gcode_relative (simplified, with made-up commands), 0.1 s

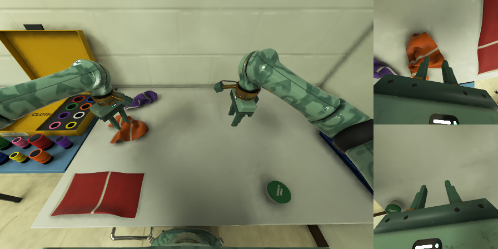R 516 -183 950, 9 0 -100, 100 0 9, 45. L 517 269 918, 1 -1 -100, -88 48 -2, 32. Base. Head 0 49. Camera 173 0 1301, 66 0 -75, 0 -100 0

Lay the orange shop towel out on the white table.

T2 G91 G1 X-0.1 Y14.0 Z-6.2 A0.2 B0.1 C-2.9 S31.9
